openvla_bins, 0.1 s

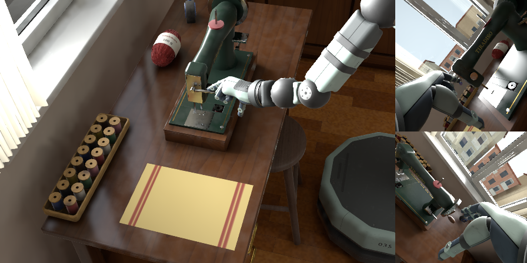R 232 -442 1413, 6 67 74, -95 -18 24, 81, tips 13 -10 103, 18 89 104, 3 90 105, -11 90 102. L 70 -78 1312, -34 44 83, 78 63 -1, 61, tips 12 11 103, 13 -89 104, 5 -36 62, -8 -34 56. Camera 1109, -6 -68 -73

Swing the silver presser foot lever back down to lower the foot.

128 128 128 128 128 128 255 128 128 128 128 128 128 128 128 128 128 128 128 129 129 129 128 128 128 191 128 128 128 128 128 128 128 128 128 128 128 128
